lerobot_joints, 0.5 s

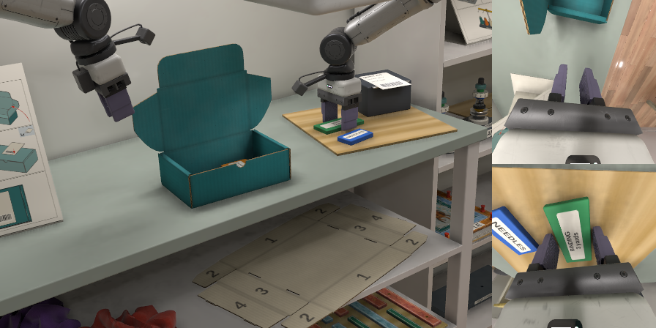R joints 47 49 -87 77 66 -56 -53, 467 -365 22, 0 0 -100, 100 -2 0, 57. L joints 75 52 -109 117 74 -54 -28, 403 198 197, -2 -26 -97, -100 9 -1, 24. Torso joints 566. Base. Camera -766 697 603, 77 -50 -39, -56 -83 -5
{"right_j1.pos": 46.9, "right_j2.pos": 48.5, "right_j3.pos": -87.5, "right_j4.pos": 77.4, "right_j5.pos": 65.9, "right_j6.pos": -55.6, "right_j7.pos": -53.0, "right_grip.pos": 61, "left_j1.pos": 75.4, "left_j2.pos": 52.2, "left_j3.pos": -109.4, "left_j4.pos": 116.8, "left_j5.pos": 73.7, "left_j6.pos": -53.7, "left_j7.pos": -27.7, "left_grip.pos": 25, "t1.pos": 566.4, "forward.pos": 0.0, "left.pos": 0.0, "turn_left.pos": 0.0}

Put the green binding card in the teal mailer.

{"right_j1.pos": 46.9, "right_j2.pos": 48.4, "right_j3.pos": -87.5, "right_j4.pos": 77.3, "right_j5.pos": 65.8, "right_j6.pos": -55.7, "right_j7.pos": -52.9, "right_grip.pos": 54, "left_j1.pos": 75.4, "left_j2.pos": 52.3, "left_j3.pos": -109.4, "left_j4.pos": 116.8, "left_j5.pos": 73.7, "left_j6.pos": -53.7, "left_j7.pos": -27.7, "left_grip.pos": 25, "t1.pos": 566.3, "forward.pos": 0.0, "left.pos": 0.1, "turn_left.pos": 0.0}
